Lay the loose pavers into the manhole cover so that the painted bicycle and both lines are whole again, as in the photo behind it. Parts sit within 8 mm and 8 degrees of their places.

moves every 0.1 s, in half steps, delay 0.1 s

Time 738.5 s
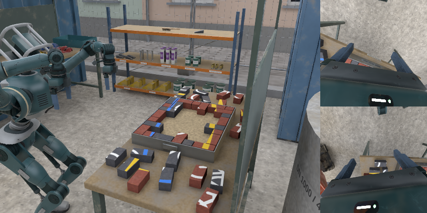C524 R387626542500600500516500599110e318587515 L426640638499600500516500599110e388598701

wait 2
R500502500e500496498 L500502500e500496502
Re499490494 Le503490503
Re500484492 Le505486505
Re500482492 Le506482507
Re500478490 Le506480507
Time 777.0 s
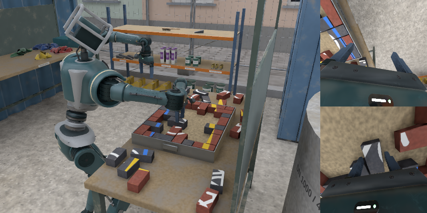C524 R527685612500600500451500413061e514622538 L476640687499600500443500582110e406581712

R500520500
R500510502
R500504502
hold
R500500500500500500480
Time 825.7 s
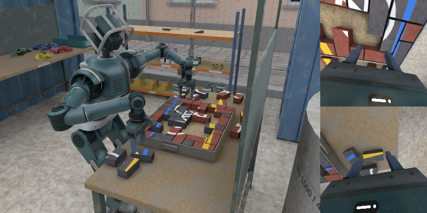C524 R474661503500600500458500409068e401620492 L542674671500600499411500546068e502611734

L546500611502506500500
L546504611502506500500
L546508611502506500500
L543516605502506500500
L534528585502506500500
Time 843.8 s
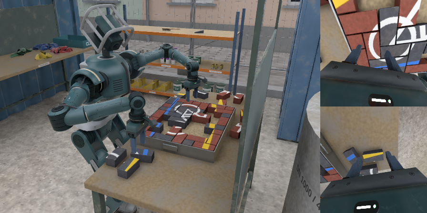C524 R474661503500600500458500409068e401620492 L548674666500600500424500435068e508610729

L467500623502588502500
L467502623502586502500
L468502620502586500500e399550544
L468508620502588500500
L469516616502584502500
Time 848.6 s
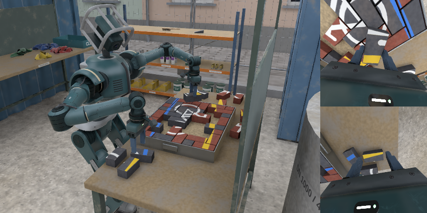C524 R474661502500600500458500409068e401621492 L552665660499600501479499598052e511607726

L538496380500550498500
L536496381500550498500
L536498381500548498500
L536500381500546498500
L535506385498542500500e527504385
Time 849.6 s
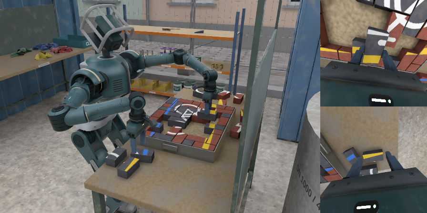C524 R474661502500600500458500409068e401620492 L567671609500600500542500591052e531606674

hold
hold
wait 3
L502504502
L504512501
L502516502500502500500
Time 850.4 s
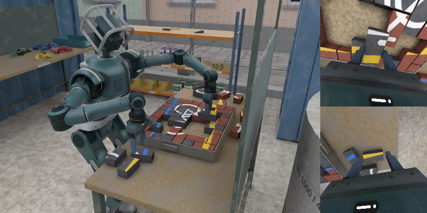C524 R474661502500600500458500409068e401620492 L567672610500600500542500591052e531607674

L500516500
L500518500
L500522500
L500526500
L498526500
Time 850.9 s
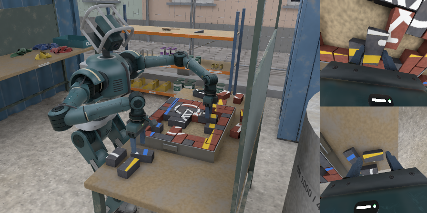C524 R474661502500600500458500409068e401620492 L568678610500600500542500591052e532610674

L500520500
L500514500
L500508500
L498504500
hold
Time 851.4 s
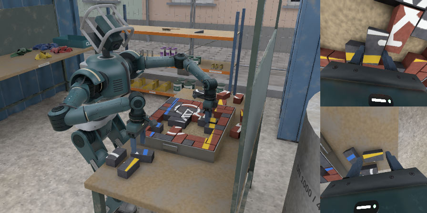C524 R474661502500600500458500409068e401620492 L568684610500600500542500591052e532613673

L500496500
hold
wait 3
L500500500500500500516
hold
hold
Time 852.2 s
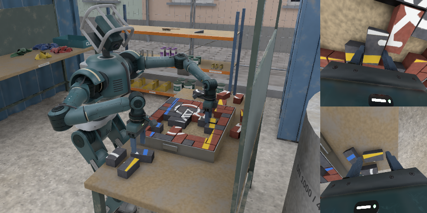C524 R474661502500600500458500409068e401620492 L568684610500600500542500591053e532613673

hold
hold
hold
L498500500
hold
hold
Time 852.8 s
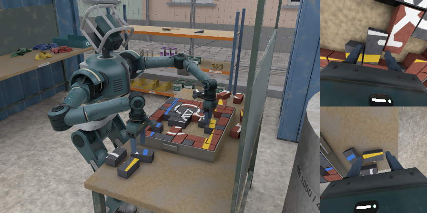C524 R474661502500600500458500409068e401620492 L568684610500600500542500591068e532613673

hold
L501472512500496500500
L503446530500490500500
L506444569500468500500
L507464603500444500500
L510484623500426500500e479480603
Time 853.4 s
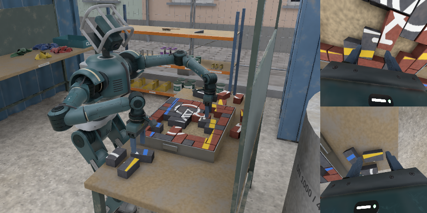C524 R474661502500600500458500409068e401620492 L568676617500600500532500595068e531609681

L509494627500416500500
L508498625500412500500
L508500625500412502500
L508502625498412502500
L509500627500412500500
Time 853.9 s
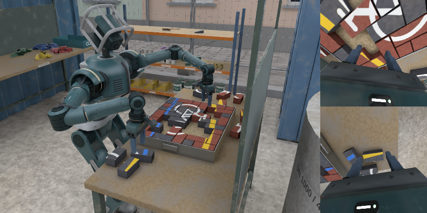C524 R474661502500600500458500409068e401620492 L570674646501600500466500594068e524607707

L509500627500412500500
L508500625500412500500e455504562
L510500625500412500500
L510500625500414500500
L509500627500414500500
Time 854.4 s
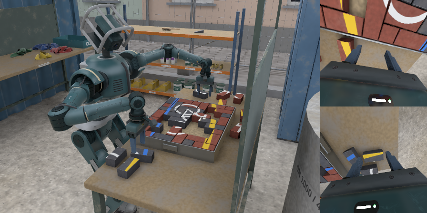C524 R474661502500600500458500409068e401620492 L573674683500600500406500533068e511609726

L508500625500412500500
L508500625500412500500
L508502625500414500500
L508508625502418502500
L509514621502426502500
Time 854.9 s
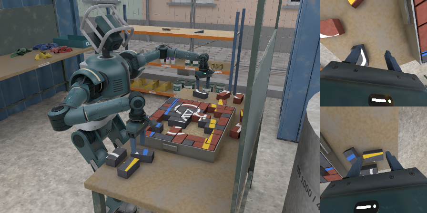C524 R474661502500600500458500409068e401620492 L575674717500600499411500454068e502613735

L508528597502450500500
L506538569502476498500
L504532534502492500500
L503516512500498500500
L502506500
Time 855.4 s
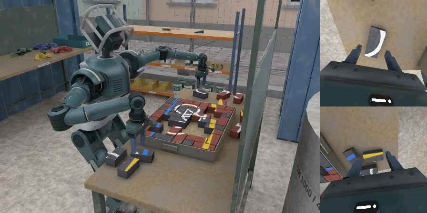C524 R474661503500600500458500409068e401620492 L576681739500600500436500423068e502615734

hold
hold
hold
hold
L497510497500504500500
L495522495500508500500
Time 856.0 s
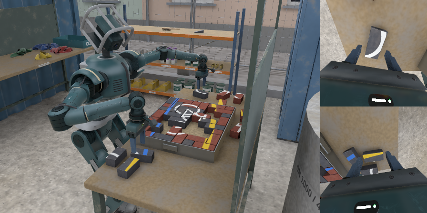C524 R474661502500600500458500409068e401620492 L576682739500600500436500424068e503615734

L495532497
L496534499500504500500
L500528500
L500520500
Re500500498 L500512500e505494497
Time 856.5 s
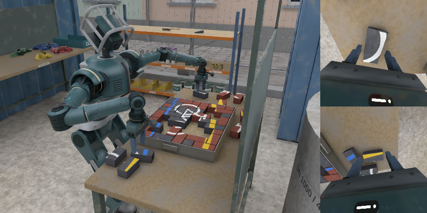C524 R474661502500600500458500409068e401620492 L576689738500600500432500426068e503617734

L500508500
hold
hold
hold
L500500500500500500473
hold
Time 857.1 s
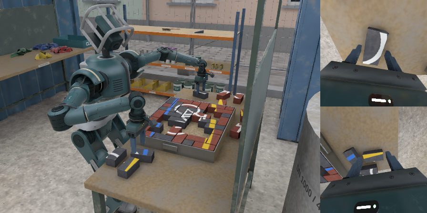C524 R474661502500600500458500409068e401620492 L576691738500600500432500426068e503616734

hold
hold
hold
hold
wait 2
L498468500
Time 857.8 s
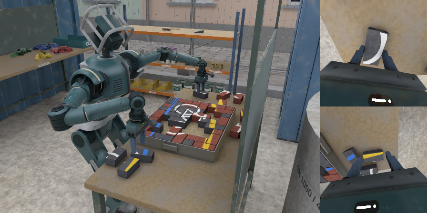C524 R474661502500600500458500409068e401620492 L576691738500600500432500426052e503616734

L498432498
L497400486
L487388468500502500500
L472408439500508500500
L459438409500516500500
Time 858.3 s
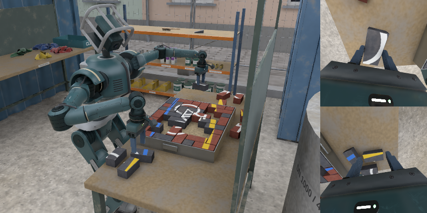C524 R474661503500600500458500409068e401620492 L574673736500600500432500427052e499614737

L451468392500524500500
L447486387498530500500
L447496385498532500500
L446496383498532500500
L444498383498534500500
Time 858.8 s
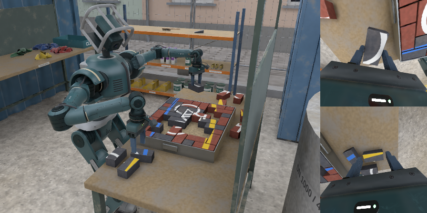C524 R474661503500600500458500409068e401620492 L561665706500600501416501446052e494615740

L444498383498534500500
L444498383500532502500e530480477
L444498383500532502500e537472473
L447496385498534500500
L444498383498534500500
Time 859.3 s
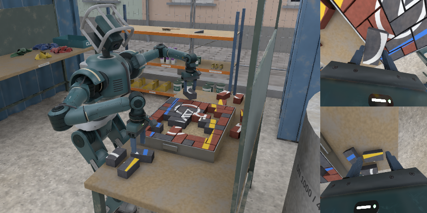C524 R474661502500600500458500409068e401620492 L546665676500600501404500473052e500612736

L444498383500534500500
L444498383500532500500
L447496385498532500500e559466425
L445496385498532502500e558464413
L445496385498534502500e555466401
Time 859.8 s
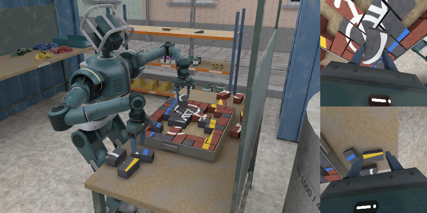C524 R474661503500600500458500409068e401620492 L532665646501600500400501503052e514604721

L444498383498534500500e551472392
L447498385498532500500e543476385
L445500385500532500500e536482379
L445502385500530500500e527488375
L448508389498524500500e517498377
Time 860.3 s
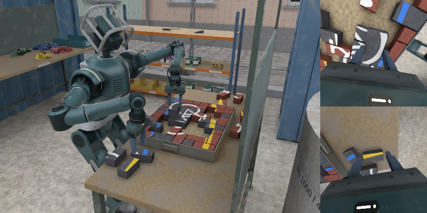C524 R474661502500600500458500409068e401620492 L518666616500600501405500532052e527597692

L456518407498516500500e509506397
L468526433498508500500e503510423
L484522465e501508459
L495512489
L502502500500500500500
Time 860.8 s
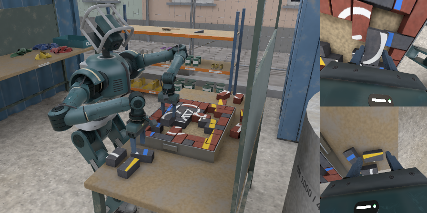C524 R474661502500600500458500409068e401620492 L510671598500600500409500542052e530598669

hold
L500498500
hold
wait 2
L498506502
L497514505
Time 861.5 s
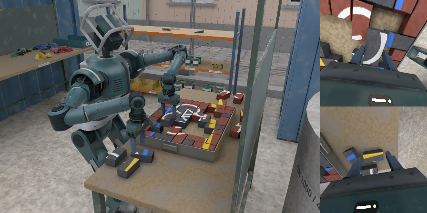C524 R474661502500600500458500409068e401620492 L510672598500600500409500542052e530599668

L499518504
L500516502
L500520500
L500524500
L500526500
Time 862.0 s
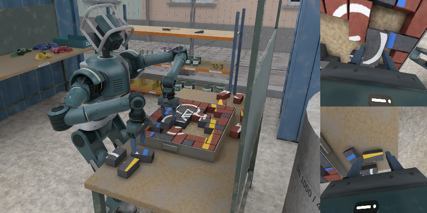C524 R474661502500600500458500409068e401620492 L510677599500600500409500542052e530602668

L500524500
L498520500
L498516500
L500510500
L502504500
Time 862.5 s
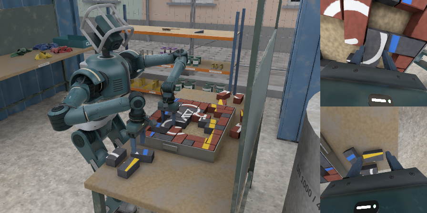C524 R474661502500600500458500409068e401620492 L510684599500600500409500542052e531605667

hold
hold
L498500500500498500516
hold
L500500500500500500500
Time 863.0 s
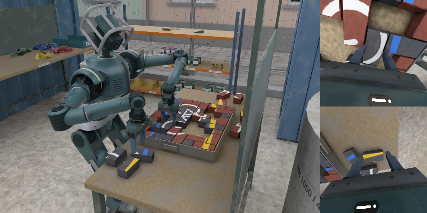C524 R474661502500600500458500409068e401620492 L510685599500600500409500541058e531606667

hold
hold
hold
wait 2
L500468502
L506432507
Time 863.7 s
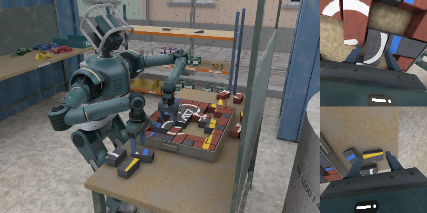C524 R474661502500600500458500409068e401620492 L510684599500600500409500541068e531606667

L521408522
L538406539e490452562
L559424560e488466581
L575452577e487488593
L583478585
